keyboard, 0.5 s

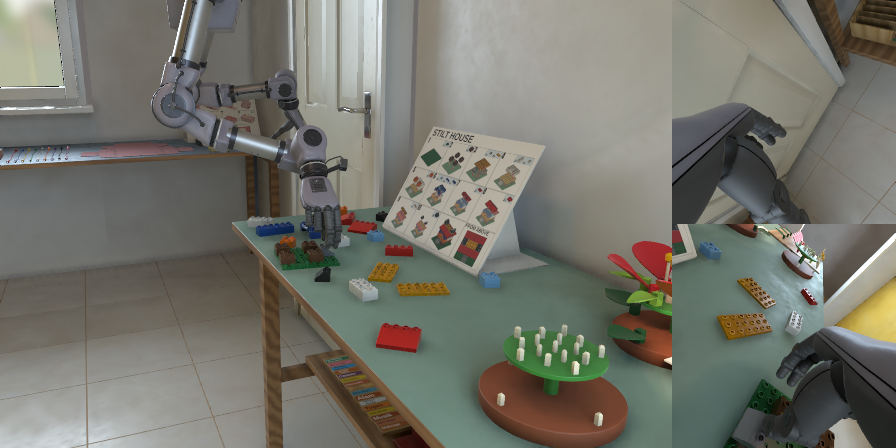R -18 375 1260, 0 100 0, 28 0 -96, 44, tips 15 18 124, 23 76 125, 5 76 125, -11 40 66, -27 38 59. L -169 277 2027, -50 85 19, -87 -48 -15, 96, tips 15 12 123, 26 -105 124, 5 -106 125, -16 -106 122, -39 -101 104. Base. Camera 428, 0 26 97, 100 0 0

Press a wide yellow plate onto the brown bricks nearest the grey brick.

R> r6 s1 z4 thumb 0 -7 1 index 1 8 2 middle 0 -10 -5
